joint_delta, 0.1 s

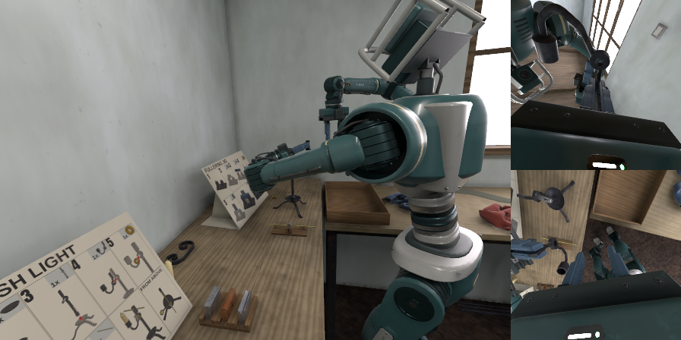R joints 123 37 -97 111 -61 93 -79, 373 -120 354, 0 -1 -100, -46 -89 1, 42. L joints 70 21 -81 65 3 83 -99, 447 -35 331, -53 -78 34, 83 -56 0, 5. Torso joints 475. Base. Camera -197 761 498, 76 -60 -25, -64 -77 -7

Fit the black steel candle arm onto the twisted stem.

R485481522492497504423500 L500500500501501499501495 B500500500
